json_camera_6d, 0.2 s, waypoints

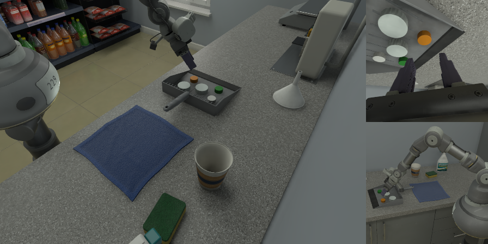R 31 -236 861, 50 57 66, -14 -69 71, 46. Camera 1440, 0 -71 -70
{"arm": {"position": [0.031, -0.236, 0.861], "rotation": [-0.856, 0.445, 0.263, -0.143, -0.693, 0.707], "gripper": 0.046}}

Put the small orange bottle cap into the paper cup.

{"arm": {"position": [0.032, -0.231, 0.866], "rotation": [-0.856, 0.445, 0.263, -0.143, -0.693, 0.706], "gripper": 0.046}}
